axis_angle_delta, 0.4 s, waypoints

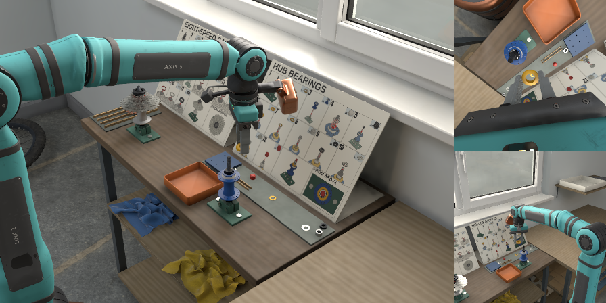R 611 -26 181, 1 0 -100, 40 92 0, 32. Camera -57 -912 873, 48 69 -54, 82 -58 0

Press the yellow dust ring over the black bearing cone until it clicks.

position: -4.9 -1.0 1.0; rotation: -0.01 0.06 1.00 10.6; gripper: 0.0
